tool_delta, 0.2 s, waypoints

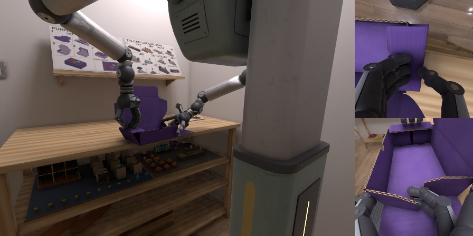R -44 229 912, -70 45 -55, -62 -1 78, 57, tips 0 -79 141, 23 103 129, 0 -4 137, -23 -4 134. L -223 179 773, 1 100 1, -76 1 -65, 13, tips 0 16 142, 23 -15 144, 0 -14 144, -23 -14 144. Base. Camera 1059, 0 18 98, 100 -1 0

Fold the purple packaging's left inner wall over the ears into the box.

R490497504500499501499t500502501i500494505m500500500r500505505 L500502508499500500498t500498499i500499501m500500501r500499501 B500500500
